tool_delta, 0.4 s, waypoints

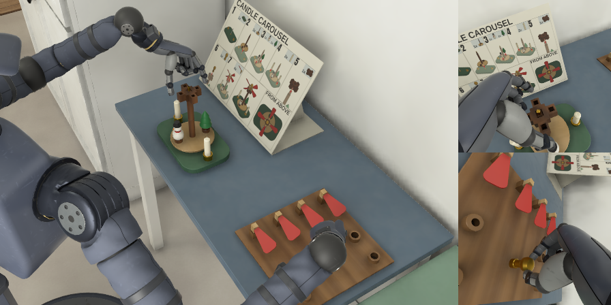R 232 1023 686, 44 90 9, -20 0 98, 10, tips 15 27 124, 16 60 126, 6 44 71, -10 41 63, -21 39 56. L -114 864 1114, 20 91 -35, -86 -1 -51, 59, tips 15 3 125, 15 -97 125, 6 -44 74, -10 -41 65, -22 -39 60. Base. Camera 1838, 0 71 71, 100 1 0

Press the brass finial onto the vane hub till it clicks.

R491506476500500500490t502518495i503482494m500500495r500500496l500501497 L480519477501500503501t500500500i500500500m500500500r500501501l500500500 B500500500
